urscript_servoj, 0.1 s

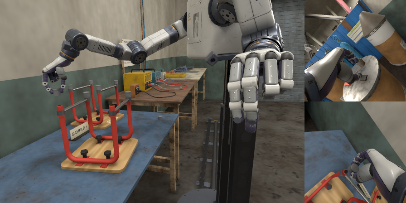R joints 63 -4 -48 53 17 -75 41, 729 22 1073, -1 0 -100, 100 0 -1, 20, tips 15 29 124, 24 64 125, 7 64 125, -10 43 56, -22 42 51. L joints -49 141 -51 136 -13 -87 -172, 287 602 1105, 28 49 -82, -61 -57 -55, 40, tips 15 -19 124, 23 -74 126, 6 -75 125, -10 -40 66, -21 -39 60. Torso joints 850. Base. Camera 462 830 1201, -15 -96 -25, -98 17 -4
servoj([1.1039, -0.0702, -0.8317, 0.9276, 0.3025, -1.3110, 0.7100]) # right
rq_move(201) # right
set_thumb([0.015, 0.029, 0.124]) # right
set_index([0.024, 0.064, 0.125]) # right
set_middle([0.007, 0.064, 0.125]) # right
set_ring([-0.010, 0.043, 0.056]) # right
set_little([-0.022, 0.042, 0.051]) # right
servoj([-0.8534, 2.4690, -0.8830, 2.3710, -0.2214, -1.5164, -3.0074]) # left
rq_move(148) # left
set_thumb([0.015, -0.019, 0.124]) # left
set_index([0.023, -0.074, 0.126]) # left
set_middle([0.006, -0.075, 0.125]) # left
set_ring([-0.010, -0.040, 0.066]) # left
set_little([-0.021, -0.039, 0.060]) # left
set_torso([0.850])
set_base([0.000, 0.000, 0.0000])

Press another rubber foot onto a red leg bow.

servoj([1.0969, -0.0704, -0.8330, 0.9234, 0.2983, -1.3005, 0.7116]) # right
rq_move(241) # right
set_thumb([0.016, 0.041, 0.121]) # right
set_index([0.023, 0.058, 0.124]) # right
set_middle([0.006, 0.059, 0.123]) # right
set_ring([-0.011, 0.043, 0.056]) # right
set_little([-0.021, 0.042, 0.051]) # right
servoj([-0.8531, 2.4696, -0.8828, 2.3724, -0.2209, -1.5171, -3.0080]) # left
rq_move(147) # left
set_ring([-0.010, -0.040, 0.065]) # left
set_base([0.000, 0.000, 0.0004])
